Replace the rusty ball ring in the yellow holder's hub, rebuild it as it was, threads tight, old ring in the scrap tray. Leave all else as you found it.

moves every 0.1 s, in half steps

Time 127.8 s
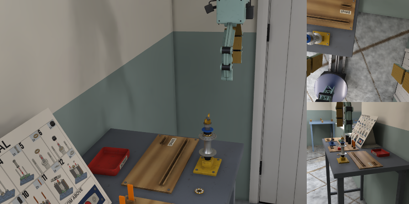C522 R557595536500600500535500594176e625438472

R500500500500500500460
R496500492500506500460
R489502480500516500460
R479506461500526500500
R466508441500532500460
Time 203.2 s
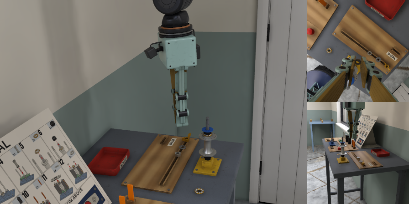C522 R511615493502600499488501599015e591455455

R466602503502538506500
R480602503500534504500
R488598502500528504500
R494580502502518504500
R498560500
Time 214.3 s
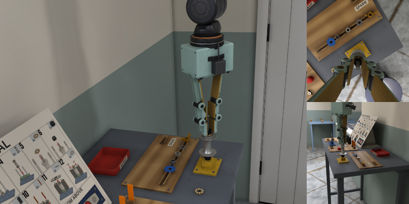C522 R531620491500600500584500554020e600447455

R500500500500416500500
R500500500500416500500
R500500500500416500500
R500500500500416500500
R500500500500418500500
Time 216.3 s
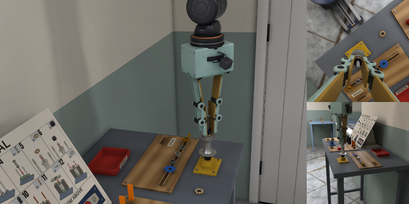C522 R531620491500600500409500458020e600447455

R500500500500418500500
R500500500500444500500
R500500500500476500500
hold
hold
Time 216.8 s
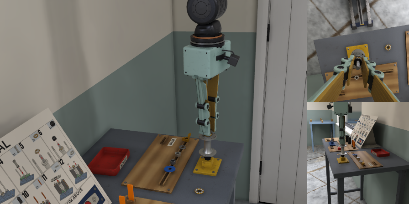C522 R531620491500600500439500420020e600447455

R500500500500502500513
hold
hold
hold
hold
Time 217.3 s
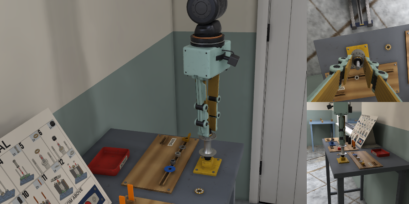C522 R531620491500600500439500421034e600447455

R500500500500526500500
R500500500500560500500
R500500500500578500500
R500500500500582500500
R500500500500582500500
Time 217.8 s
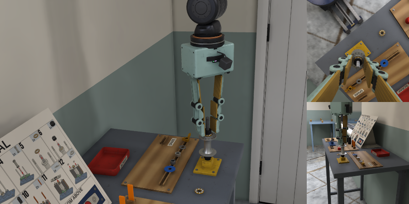C522 R531620491500600500405500468034e600447455

R500500500500582500500
R500500500500582500500
R500500500500582500500
R500500500500582500500
R500500500500582500500
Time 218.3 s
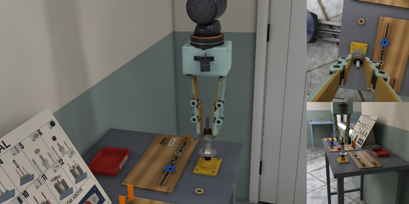C522 R531620491500600500409500541034e600447455

R500500500500582500500
R500500500500582500500
R500500500500580500500
R500500500500580500500
R500500500500582500500
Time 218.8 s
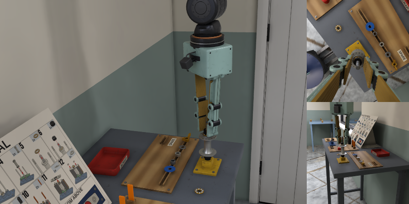C522 R531620491500600500455500589034e600447455

R500500500500582500500
R500500500500582500500
R500500500500582500500
R500500500500582500500
R500500500500582500500
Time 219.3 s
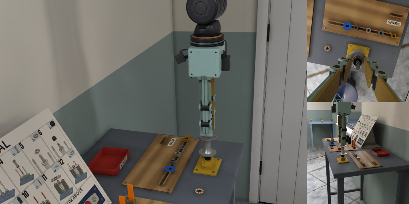C522 R531620491500600500536500593034e600447455

R500500500500582500500
R500500500500582500500
R500500500500580500500
R500500500500580500500
R500500500500582500500
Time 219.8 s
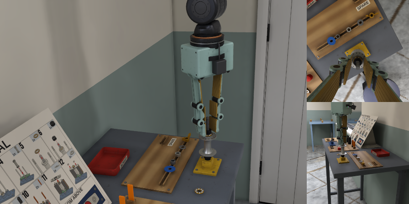C522 R531620491500600500586500550034e600447455

R500500500500582500500
R500500500500582500500
R500500500500582500500
R500500500500582500500
R500500500500580500500
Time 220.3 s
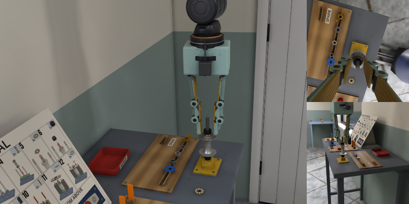C522 R531620491500600500597500477034e600447455

R500500500500582500500
R500500500500582500500
R500500500500582500500
R500500500500582500500
R500500500500580500500
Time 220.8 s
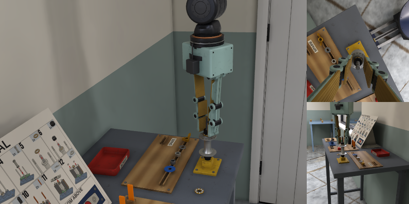C522 R531620491500600500555500417034e600447455

R500500500500580500500
R500500500500566500500
R500500500500536500500
hold
hold
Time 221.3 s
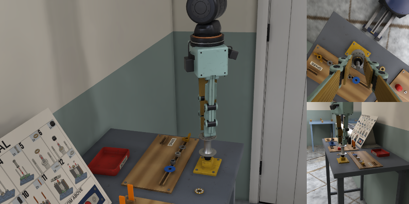C522 R531620491500600500512500401034e600447455

R500500500500498500478
hold
hold
hold
hold
hold
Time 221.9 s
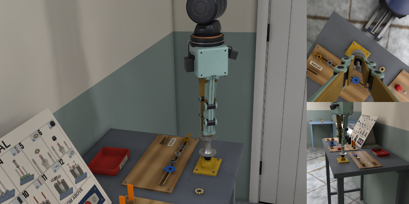C522 R531620491500600500513500401020e600447455

R500500500500486500500
R500500500500454500500
R500500500500428500500
R500500500500418500500
R500500500500418500500
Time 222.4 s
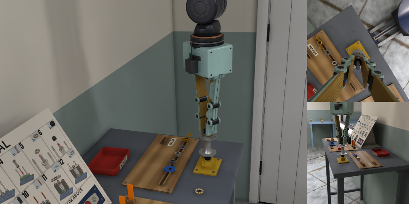C522 R531620491500600500555500416020e600447455

R500500500500420500500
R500500500500420500500
R500500500500418500500
R500500500500418500500
R500500500500418500500
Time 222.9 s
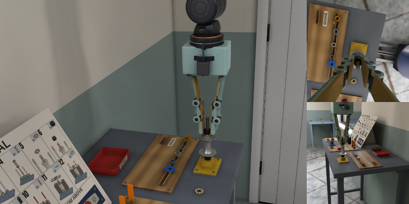C522 R531620491500600500597500476020e600447455

R500500500500418500500
R500500500500418500500
R500500500500418500500
R500500500500418500500
R502500500500418500500
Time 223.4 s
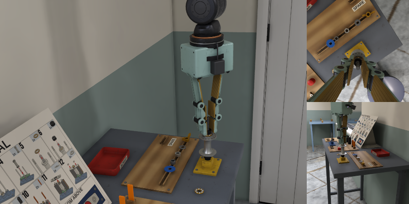C522 R531620491500600500587500549020e600447455

R502500500500418500500
R502500500500418500500
R502500500500418500500
R502500500500418500500
R502500500500418500500
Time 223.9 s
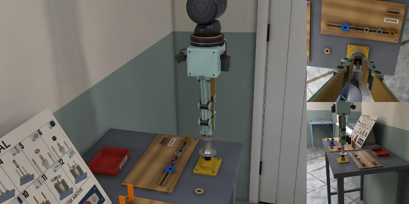C522 R531620491500600500529500596020e601447455

R502500500500420500500
R502500500500420500500
R502500500500418498500
R502500500500418498500
R502500500500418500500
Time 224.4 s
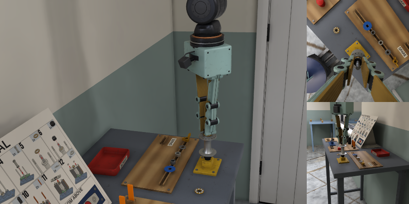C522 R531620491500600500456500590020e600447455

R502500500500418500500
R502500500500418500500
R502500500502418498500
R502500500500418500500
R500500500500418500500
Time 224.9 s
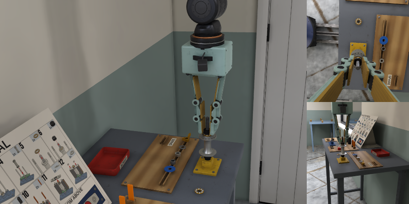C522 R531620491500600500406500535020e601447455

R500500502500418500500
R500500500502418500500
R500500500502418500500
R500500500500418500500
R500500502500418500500
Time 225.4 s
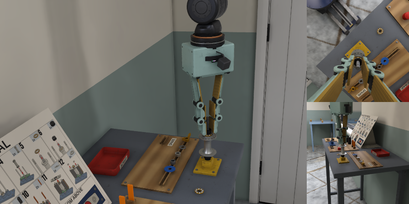C522 R531620491500600500405500468020e601447455

R500500502500418500500
R500500500500424500500
R500500500500452500500
hold
hold
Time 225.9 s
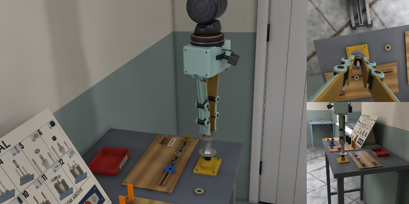C522 R531620491500600500439500421020e601447455

hold
R500500500500500500513
hold
hold
hold
hold
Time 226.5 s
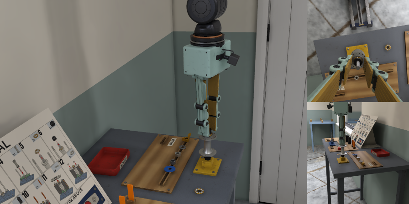C522 R531620491500600500439500421034e601447455

hold
R500500500500518500500
R500500500500550500500
R500500500500574500500
R500500500500582500500
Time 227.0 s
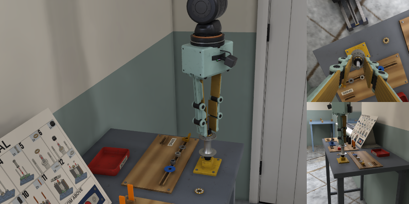C522 R531620491500600500418500443034e601447455

R500500500500582500500
R500500500500582500500
R500500500500582500500
R500500500500582498500
R500500500500582498500
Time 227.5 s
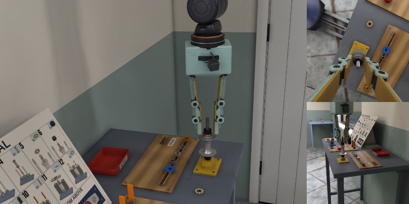C522 R531620491500600500401500515034e601447455

R500500500500582500500
R500500500500582500500
R500500500500582500500
R498502500500582500500
R500500500500580500500
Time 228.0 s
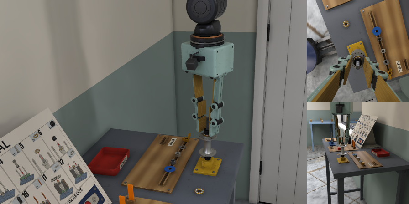C522 R531620491500600500439500579034e601447455

R500500500500580500500
R500500500500582500500
R500500500500582500500
R500500500500582500500
R500500500500582500500
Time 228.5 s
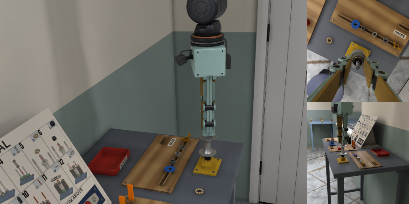C522 R531620491500600500509500600034e601447455

R500500500500582500500
R500500500500582500500
R500500500500582500500
R500500500500582500500
R500500500500580500500
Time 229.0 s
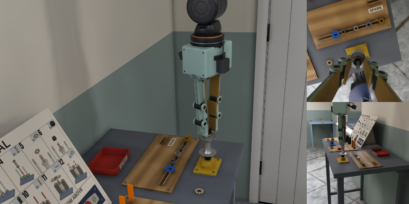C522 R531620491500600500575500566034e601447455

R500500500500580500500
R500500500500582500500
R500500500500582500500
R500500500500582500500
R500500500500582500500
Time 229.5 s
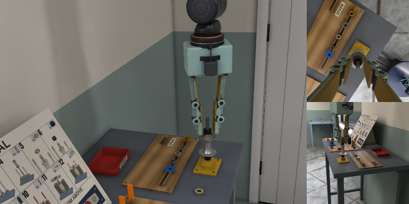C522 R531620491500600500600500497034e600447455

R500500500500582500500
R500500500500582500500
R500500500500582500500
R500500500500582500500
R500500500500582500500
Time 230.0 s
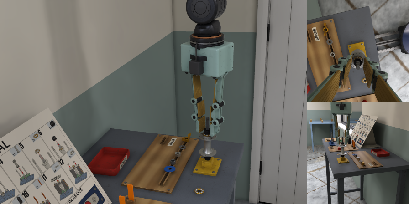C522 R531620491500600500571500429034e600447455

R500500500500582500500
R500500500500582500500
R500500500500574502500
R500500500500544502500
hold
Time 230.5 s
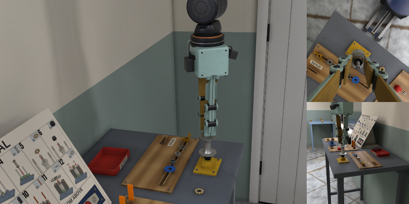C522 R531620491500600500513500401034e601447455

hold
R500500500500500500478
hold
hold
hold
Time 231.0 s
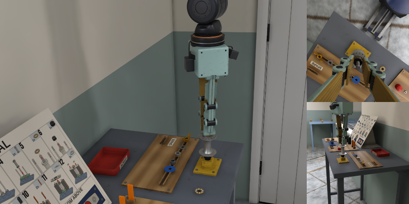C522 R531620491500600500513500401021e601447455

hold
hold
R500500500500492500500
R500500500500462500500
R500500500500434500500
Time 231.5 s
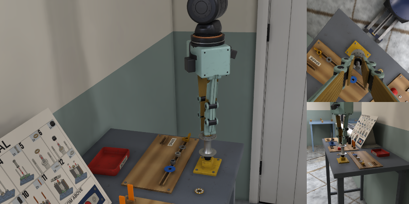C522 R531620491500600500530500405020e601447455

R500500500500420500500
R500500500500418500500
R500500500500418500500
R500500500500418500500
R500500500500418500500
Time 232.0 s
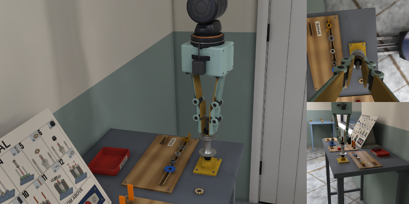C522 R531620491500600500588500452020e601447455

R500500500500418500500
R500500500502420500500
R500500500502418500500
R500500500500418500500
R500500500500418500500
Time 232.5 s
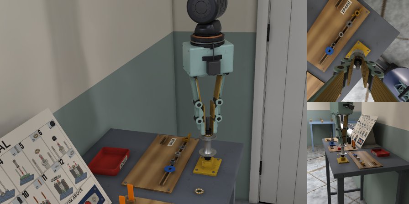C522 R531620491500600500598500517020e601447455

R500500500500420500500
R500500500502418500500
R500500500500418500500
R500500500500418500500
R500500500500418500500
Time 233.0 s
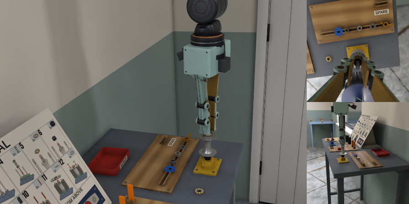C522 R531620491500600500554500584020e601447455

R500500500500418500500
R500500500500418500500
R500500500502418500500
R500500500502418500500
R500500500500418500500
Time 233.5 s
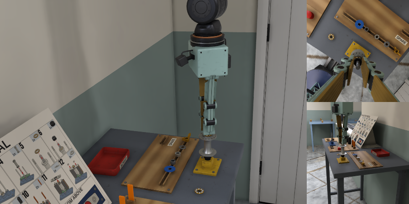C522 R531620491500600500481500598020e601447455

R500500500500418500500
R502500500500418500500
R500500500500418500500
R500500500500420500500
R500500500502420500500
